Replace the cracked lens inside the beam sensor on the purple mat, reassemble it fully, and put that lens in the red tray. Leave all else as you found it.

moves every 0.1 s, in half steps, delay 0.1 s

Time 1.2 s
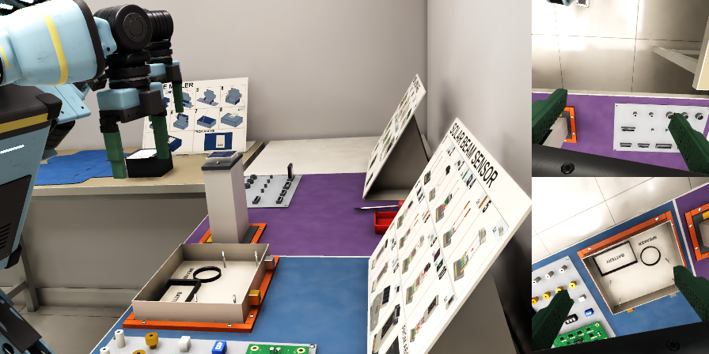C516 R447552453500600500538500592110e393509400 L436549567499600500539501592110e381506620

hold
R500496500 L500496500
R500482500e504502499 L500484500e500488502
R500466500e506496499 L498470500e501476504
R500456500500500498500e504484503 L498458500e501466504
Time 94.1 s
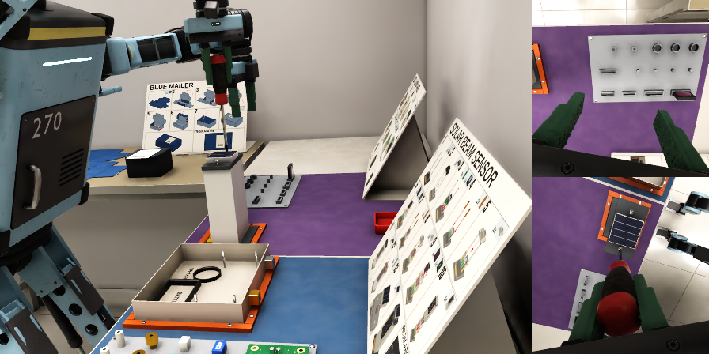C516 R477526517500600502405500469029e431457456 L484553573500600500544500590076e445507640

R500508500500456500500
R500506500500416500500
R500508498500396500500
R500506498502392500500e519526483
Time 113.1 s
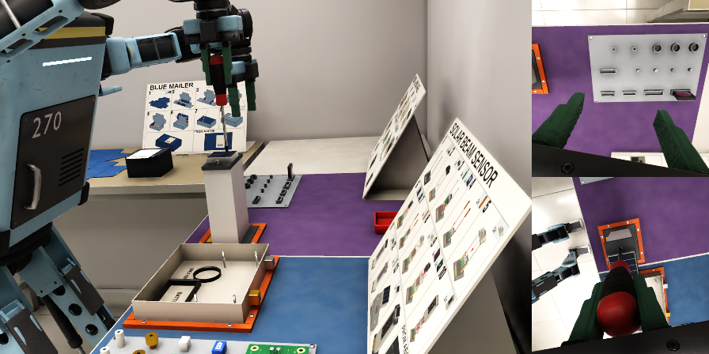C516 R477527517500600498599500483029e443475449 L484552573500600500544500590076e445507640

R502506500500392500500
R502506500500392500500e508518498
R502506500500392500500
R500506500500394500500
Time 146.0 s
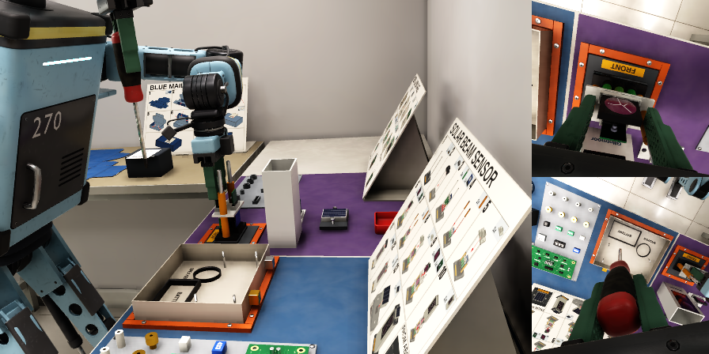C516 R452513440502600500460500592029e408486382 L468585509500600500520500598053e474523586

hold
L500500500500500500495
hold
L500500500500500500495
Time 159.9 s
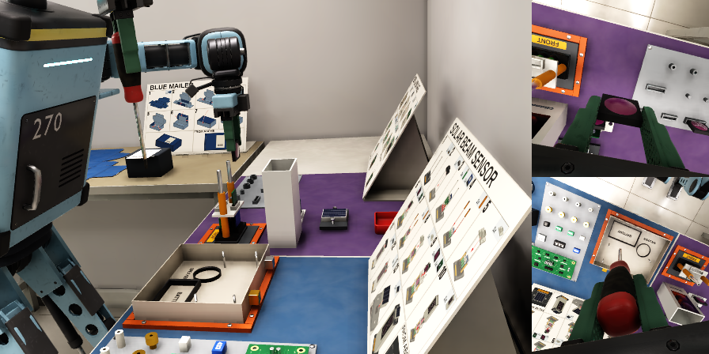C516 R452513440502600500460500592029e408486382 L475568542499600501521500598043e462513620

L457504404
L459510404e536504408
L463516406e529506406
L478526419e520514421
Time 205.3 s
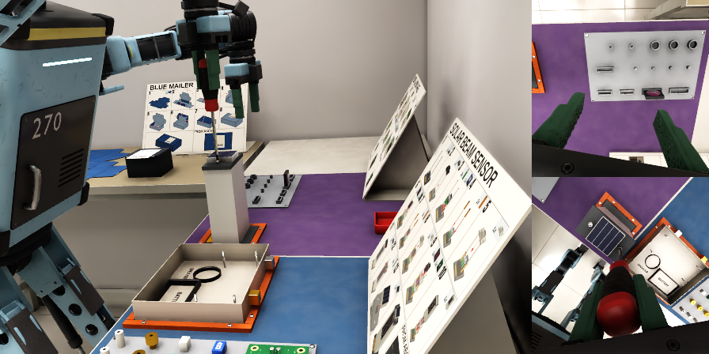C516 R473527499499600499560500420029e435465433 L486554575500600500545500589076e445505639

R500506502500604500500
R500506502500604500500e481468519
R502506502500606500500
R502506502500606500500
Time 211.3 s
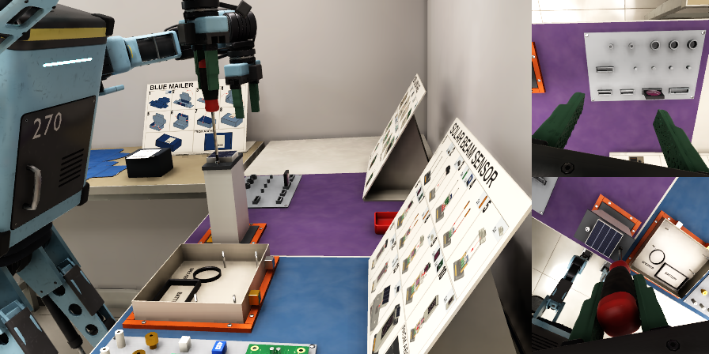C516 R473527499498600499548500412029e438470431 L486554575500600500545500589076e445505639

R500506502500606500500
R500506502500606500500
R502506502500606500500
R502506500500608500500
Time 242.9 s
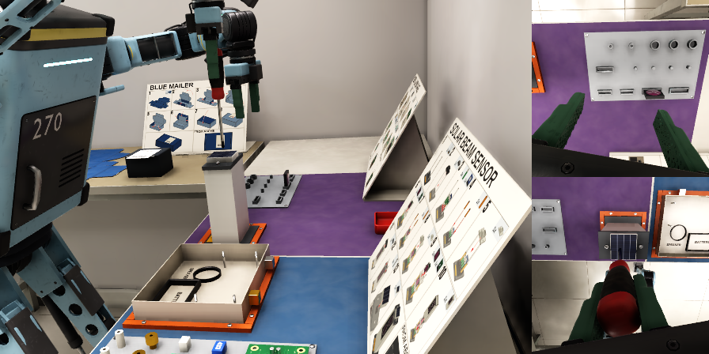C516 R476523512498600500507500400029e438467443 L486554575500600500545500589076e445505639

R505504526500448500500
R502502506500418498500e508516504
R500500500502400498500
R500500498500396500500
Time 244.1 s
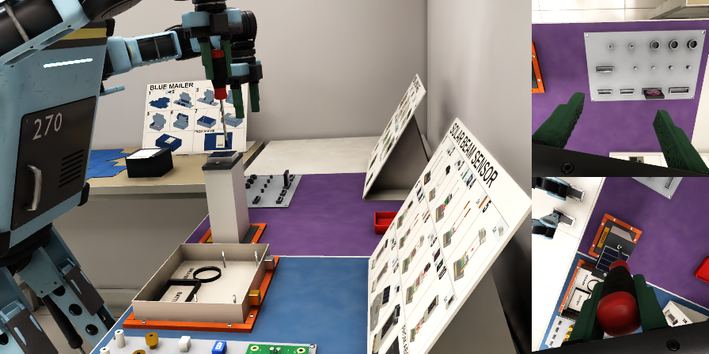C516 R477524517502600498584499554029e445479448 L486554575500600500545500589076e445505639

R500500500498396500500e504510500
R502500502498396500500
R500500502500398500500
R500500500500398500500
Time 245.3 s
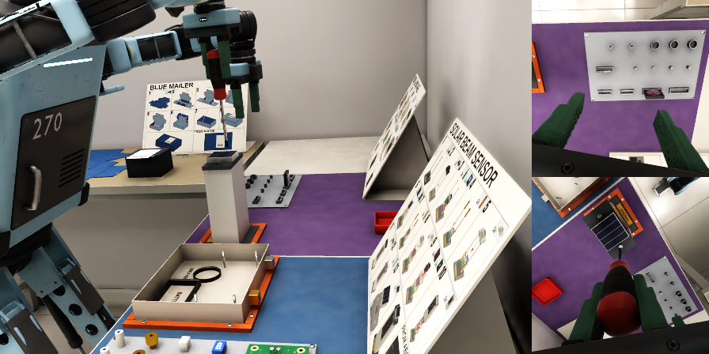C516 R477524517502600502416501555029e447487447 L486554575500600500545500589076e445505639

R502508500502500502500
R502514498
R500516498
R500514500500508500500
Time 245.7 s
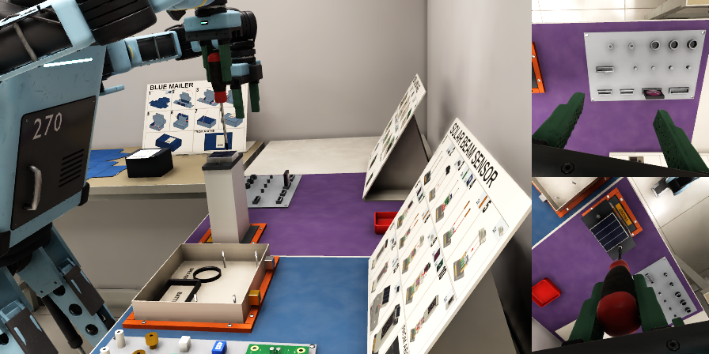C516 R477526517501600502416500555029e448488446 L486554575500600500545500589076e445505639

R500510500500544500500
R500508500500584500500
R502508500500602502500
R502506500500604502500
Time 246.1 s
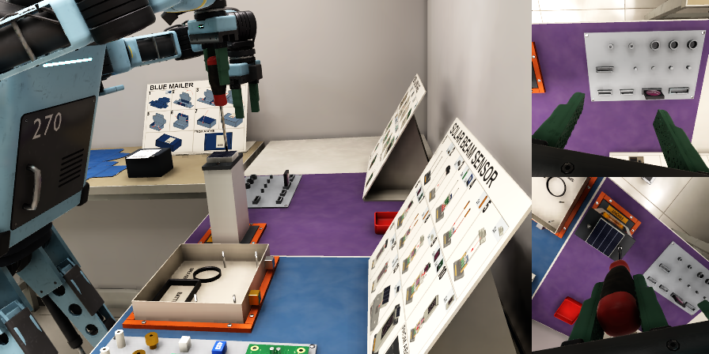C516 R477527517502600502447500585029e448488446 L486554575500600500545500589076e445505639

R500506500500606502500
R500506500500606500500
R500506500500606502500
R502506500500606502500
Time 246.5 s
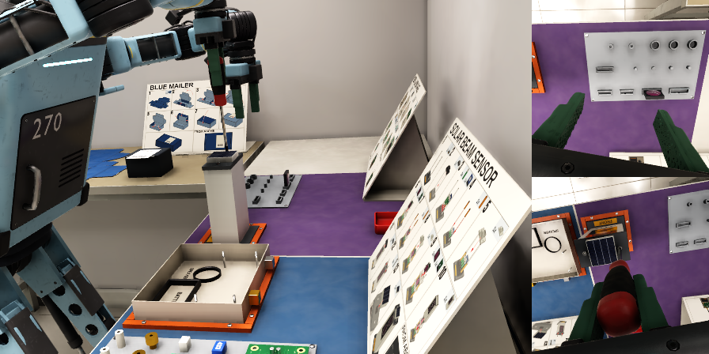C516 R477527516502600500523500597029e447485446 L486554575500600500545500589076e445505639

R500506500500606502500
R500506500500606500500e494480504
R500506500500606500500
R500506502500604502500
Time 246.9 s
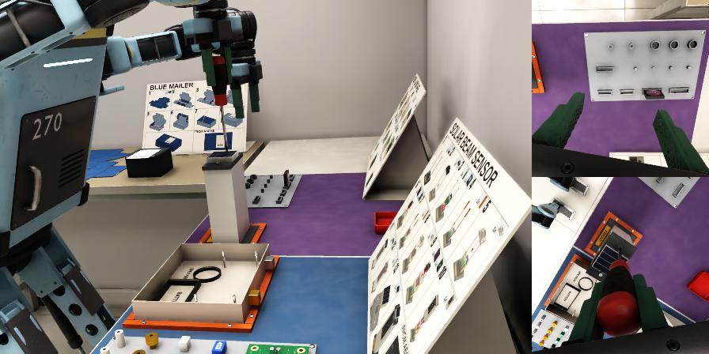C516 R477527516501600498581500559029e446482447 L486554575500600500545500589076e445505639

R500506502500604502500
R500506502500606500500
R500506502500606500500
R500506502500606500500e492480504
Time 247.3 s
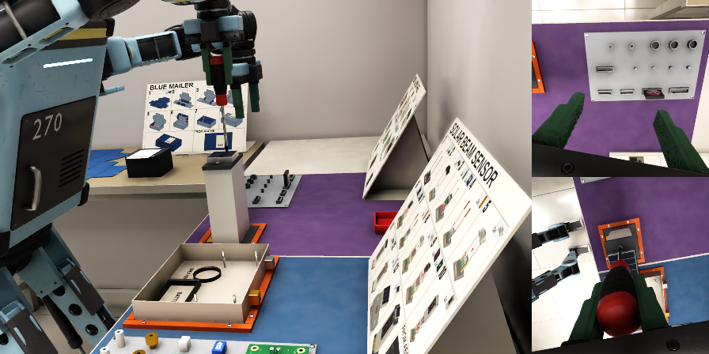C516 R477527516499600498597501474029e445479448 L486554575500600500545500589076e445505639

R500506502500606500500
R500506502500606502500
R500506502500606502500
R500506502500606500500
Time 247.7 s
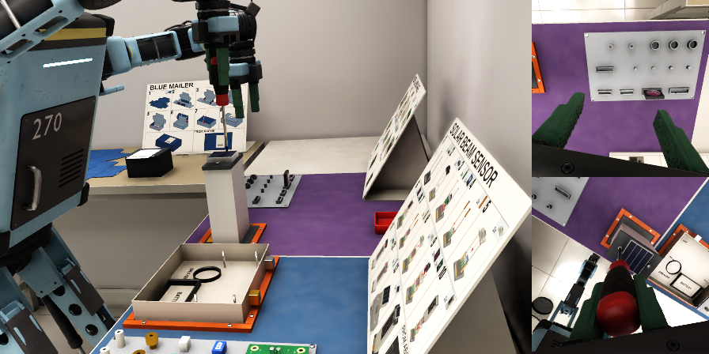C516 R477527516497600499557501418029e443474449 L486554575500600500545500589076e445505639

R500506502500604500500e486472503
R500506502500604500500
R500506502498606500500
R502506502498606502500
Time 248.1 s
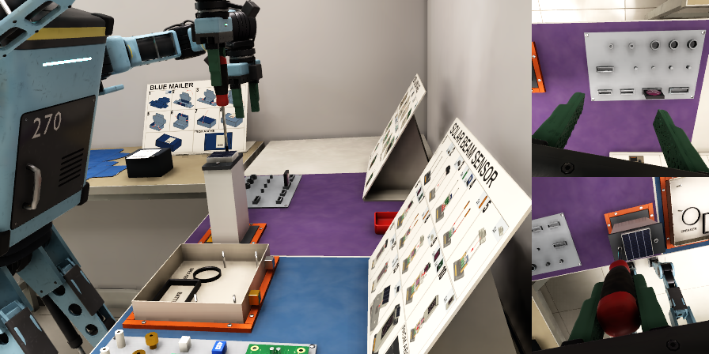C516 R477527517498600502471501404029e440469449 L486554575500600500545500589076e445505639

R502506502500606502500
R500506502500598500500
R500506502500560500500
R502506502500522500500
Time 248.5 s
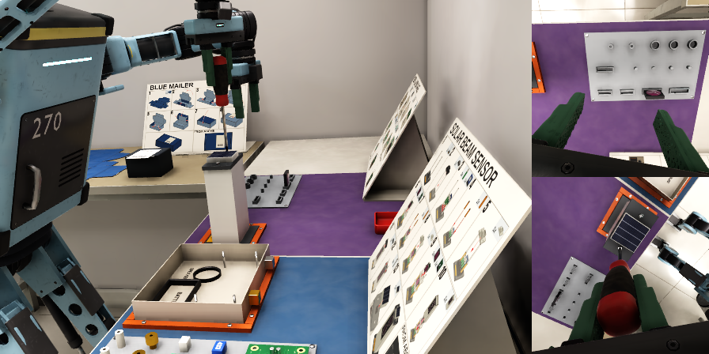C516 R477527517498600503417500444029e437464450 L486554574500600500545500589076e445505639

hold
hold
R500496500
R500486500500492500500
R500484500500454500500
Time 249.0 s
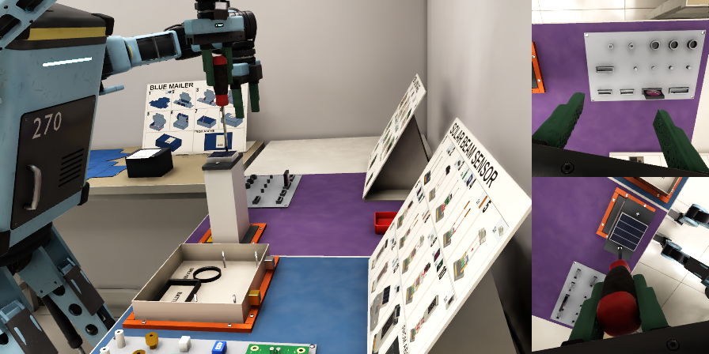C516 R477527517499600503412500452029e436463451 L486554575500600500545500589076e445505639

R500492500500414498500
R500498500500398498500
R500498500500396500500
R500498500500396500500
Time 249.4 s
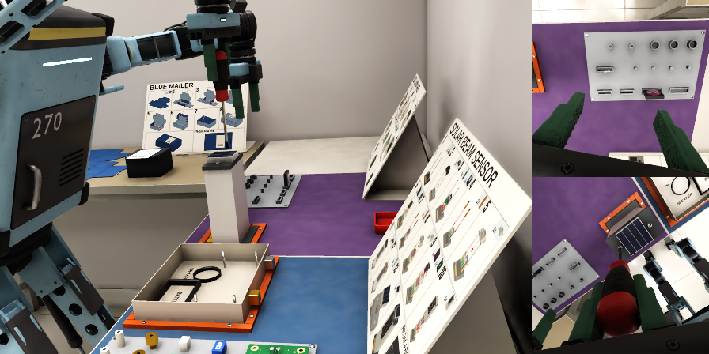C516 R477525517498600502441500419029e438466450 L486554575500600500545500589076e445505639

R500500500502396500500e510518498
R500500498502394500500
R500500498500394498500
R500500500500394498500
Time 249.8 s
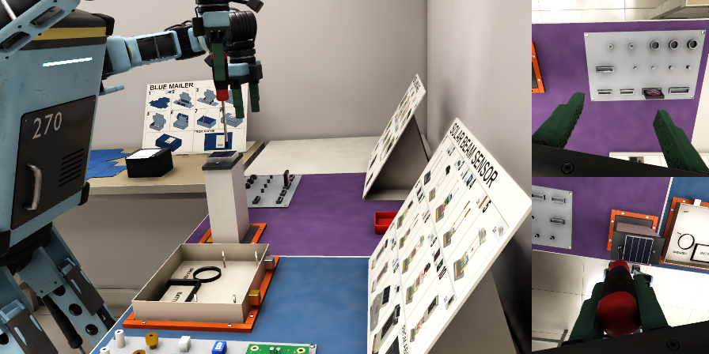C516 R477524517497600500527501404029e441471449 L486554575500600500545500589076e445505639

R500500500500394500500
R500500500500394500500
R500500500500394500500
R500500500500394500500
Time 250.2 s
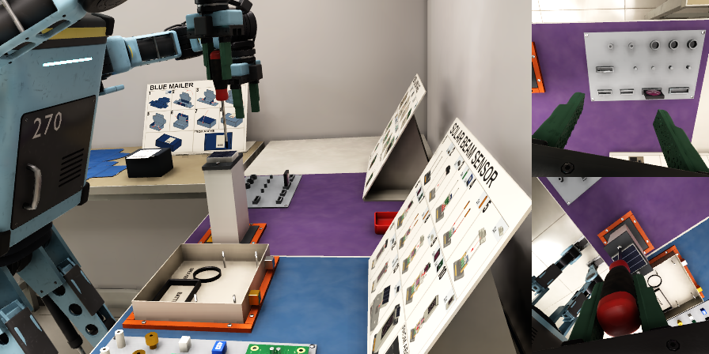C516 R477524516498600498588500453029e444476449 L486554575500600500545500589076e445505639

R500502500500396500500e506512496
R500500500502396500500
R500500500502394500500
R500500500500394498500
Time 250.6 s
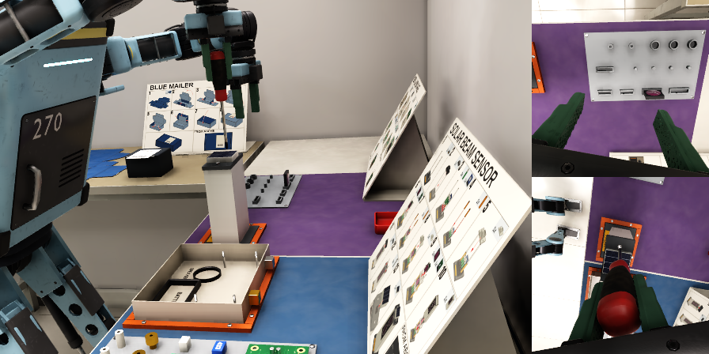C516 R477525516500600497598501521029e445480448 L486554575500600500545500589076e445505639

R500500500500394498500
R500500500500394500500
R500500500500394500500e504510498
R500502502500394500500
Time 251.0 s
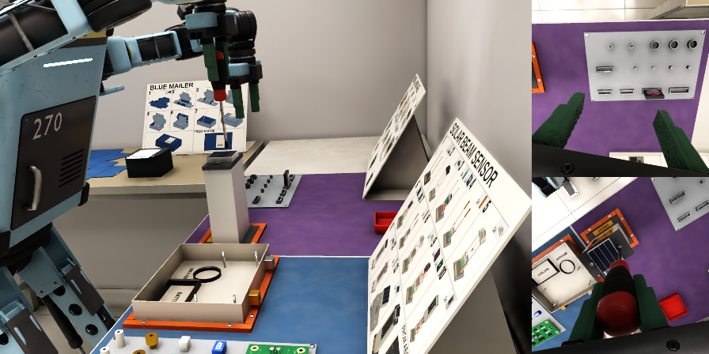C516 R477525516502600499543500590029e446484447 L486554575500600500545500589076e445505639

R500500502500396498500
R500502500500396498500
R500502500500402500500
R500504500500438500500
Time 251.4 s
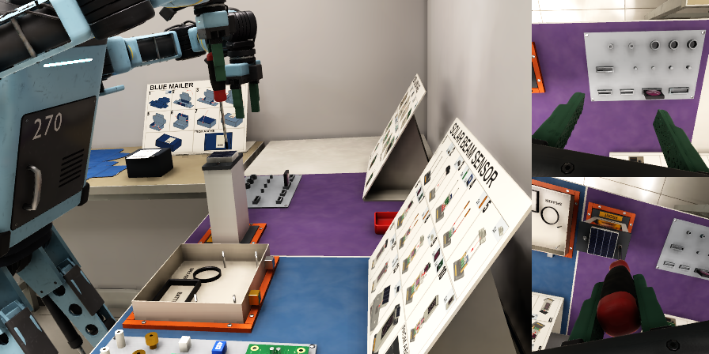C516 R477525517503600501465500594029e447487447 L486554575500600500545500589076e445505639

R500506500500478500500
R500510500
R500512500500508500500
R500510500500546500500
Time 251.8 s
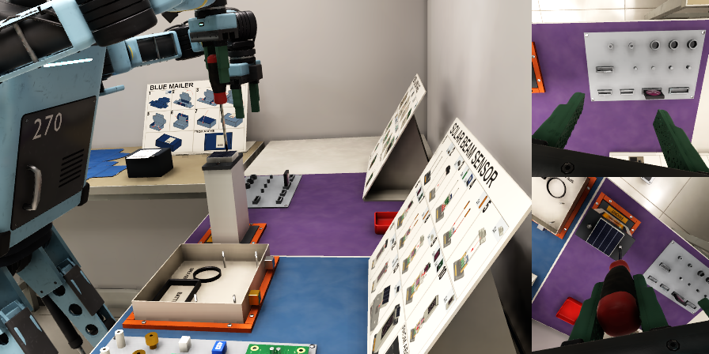C516 R477526517502600502440500580029e448489446 L486554575500600500545500589076e445505639

R500506500500584500500
R500506500500602500500
R502506500500606502500e494482500
R502506500500608502500
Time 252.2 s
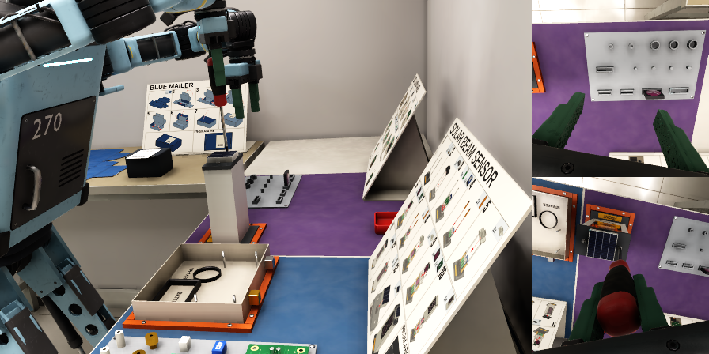C516 R477527517503600500489500599029e448488446 L486554575500600500545500589076e445505639

R500506500500608500500
R500506500500606500500
R500506500500606502500
R500506500500608502500
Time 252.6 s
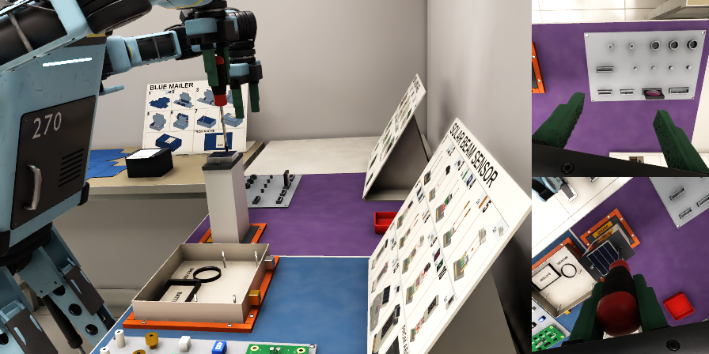C516 R477527516502600499564500577029e446484447 L486554575500600500545500589076e445505639

R500506500500608500500
R500506502500608500500
R500506502500606500500
R500506502500606500500e494480502
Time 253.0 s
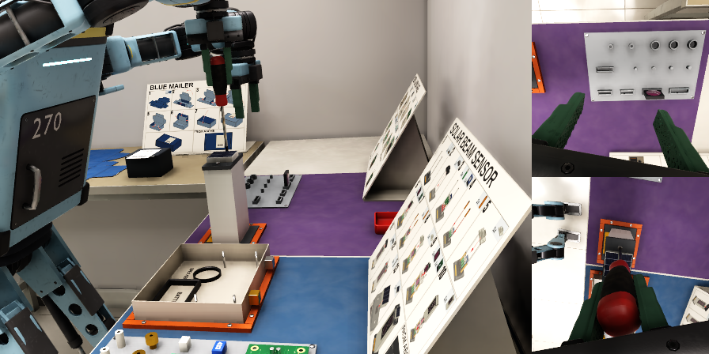C516 R477527516500600498600500506029e445481448 L486554575500600500545500589076e445505639

R500506502500608500500
R500506502500606500500
R500506502500606500500
R500506502500608500500
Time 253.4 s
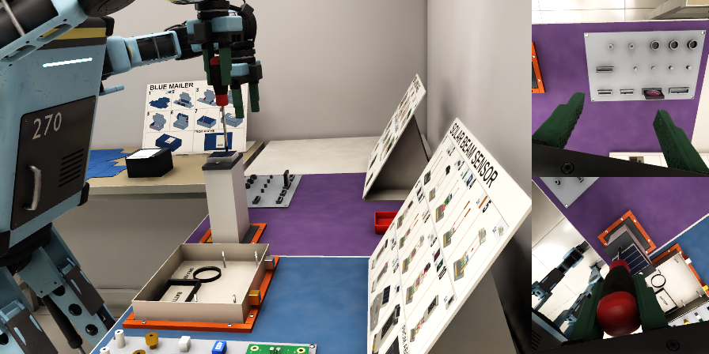C516 R477527516498600499574501432029e444477448 L486554575500600500545500589076e445505639

R500506502500608500500e490476504
R502506502500608500500
R502506502500606500500
R502506502500606500500
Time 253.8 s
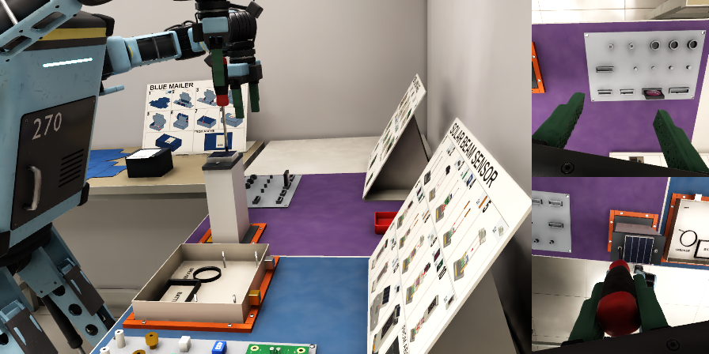C516 R477527517497600501501501400029e442472449 L486554575500600500545500589076e445505639

R502506502500608500500
R502506502498608500500
R502506502498600500500
R500506500500562500500
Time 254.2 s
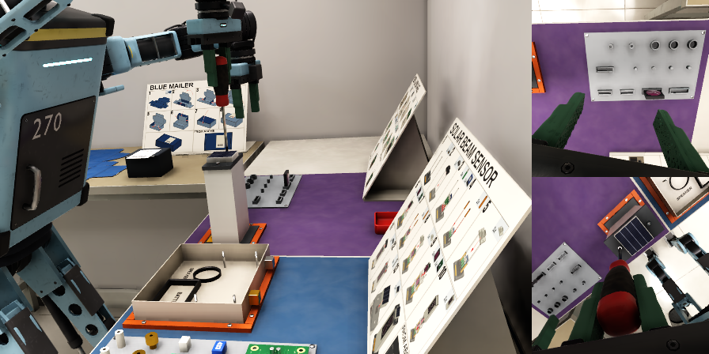C516 R477527517498600502429500430029e439467449 L486554575500600500545500589076e445505639

R500506500500522498500
hold
hold
R502494500
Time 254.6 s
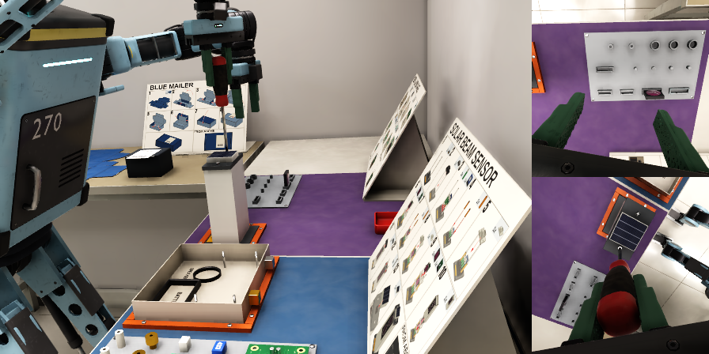C516 R477527517499600503412500452029e438465450 L486554575500600500545500589076e445505639

R502486500500492500500
R500486500500456500500e500500502
R498492500500416498500
R500496500500398498500
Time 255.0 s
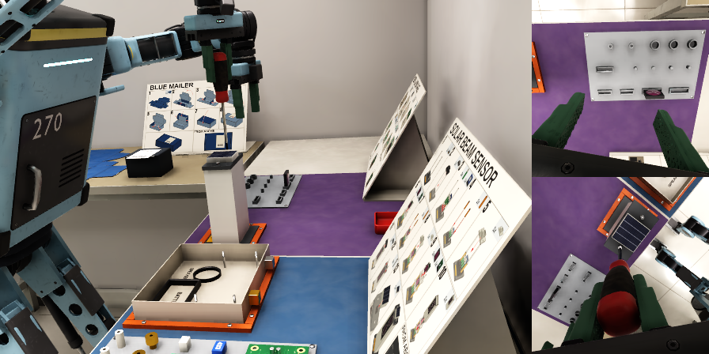C516 R477525517498600503420500440029e438465450 L486554575500600500545500589076e445505639

R500498500500396500500
R500500500500394500500
R500500500500394500500
R500500498500394500500
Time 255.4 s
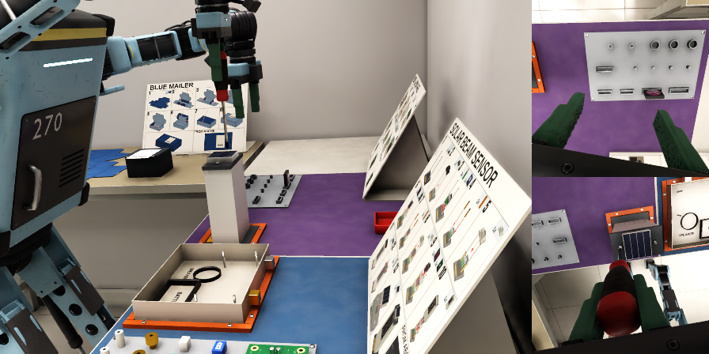C516 R477525517497600500498500400029e441471449 L486554575500600500545500589076e445505639

R500500500502394500500
R500500500502396500500e508516500
R500500498500396498500
R500500500500394498500
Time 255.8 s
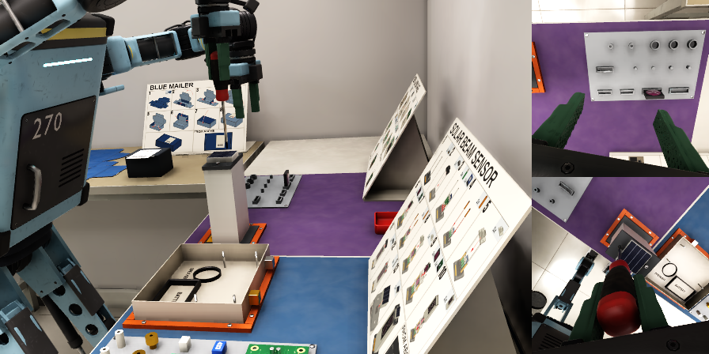C516 R477525516497600499563501422029e443475449 L486554575500600500545500589076e445505639

R500502500500394500500
R500500500500394500500
R500500500500394500500
R500500500500394500500
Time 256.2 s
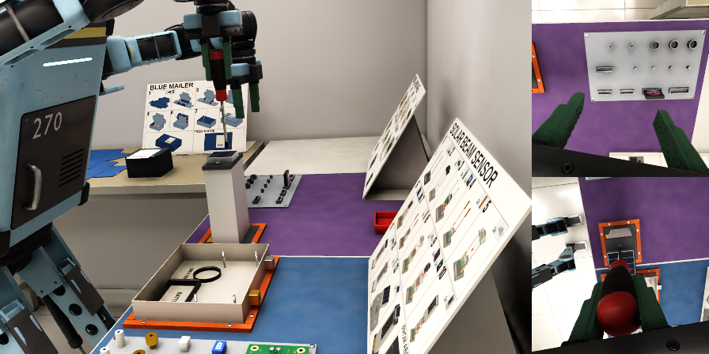C516 R477525516500600497600500502029e445479449 L486554575500600500545500589076e445505639

R500500500502396500500e504510496
R500500500502394500500
R500500500500394498500
R502500500500396498500
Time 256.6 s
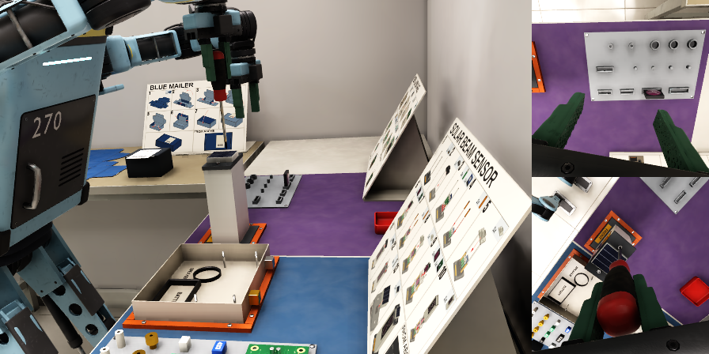C516 R477525516501600499568500574029e446482448 L486554575500600500545500589076e445505639

R502500500500394500500
R500500502500394500500
R500502500500394498500
R498502500500394498500
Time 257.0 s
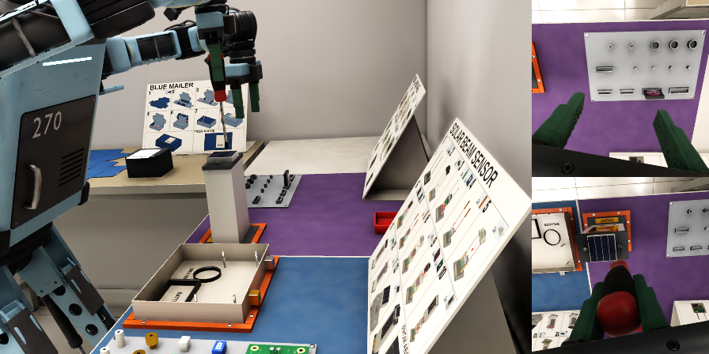C516 R477525517502600500493500600029e447486447 L486554575500600500545500589076e445505639

R498504500500402500500
R500504502500440500500
R502506500500480500500
R500510500
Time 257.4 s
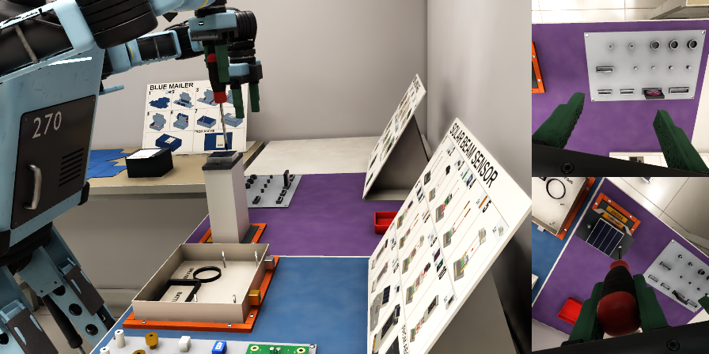C516 R477526517502600502441500580029e448489447 L486554575500600500545500589076e445505639

R500512500500508500500
R500508500500544500500
R500506500500584500500e498488500
R500506500500604500500
